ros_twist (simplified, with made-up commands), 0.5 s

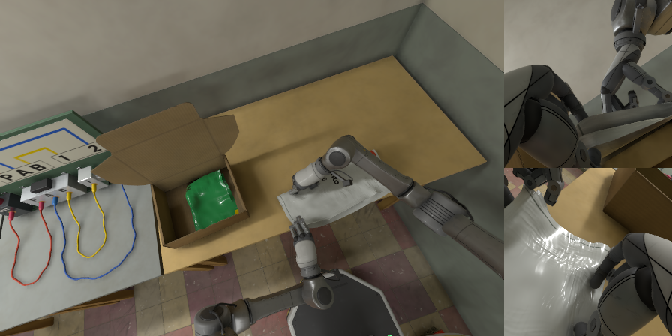R 591 30 828, 0 1 -100, 0 100 1, 28, tips 15 20 123, 16 82 124, 7 46 80, -11 43 71. L 479 97 850, 88 -3 -47, -47 2 -88, 18, tips 16 -25 122, 18 -73 123, 7 -47 81, -11 -43 71. Base. Camera 339 206 1693, 43 -1 -90, -28 -95 -12

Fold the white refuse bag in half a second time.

right_twist: {linear: {x: -0.003, y: 0.028, z: 0.044}, angular: {x: 0.00, y: 0.00, z: -0.09}}
right_gripper: {position: 0.026}
right_thumb: {thumb_x: 0.000, thumb_y: 0.007, thumb_z: -0.002}
right_index: {index_x: 0.000, index_y: -0.004, index_z: -0.002}
right_middle: {middle_x: 0.000, middle_y: 0.000, middle_z: 0.000}
right_ring: {ring_x: 0.000, ring_y: 0.000, ring_z: 0.000}
left_twist: {linear: {x: -0.006, y: -0.001, z: -0.011}, angular: {x: 0.00, y: 0.00, z: 0.00}}
left_gripper: {position: 0.007}
left_thumb: {thumb_x: 0.001, thumb_y: -0.012, thumb_z: 0.000}
left_index: {index_x: 0.001, index_y: 0.015, index_z: 0.000}
left_middle: {middle_x: 0.000, middle_y: 0.000, middle_z: 0.000}
left_ring: {ring_x: 0.000, ring_y: 0.000, ring_z: 0.000}
cmd_vel: {linear: {x: 0.000, y: 0.000}, angular: {z: 0.000}}
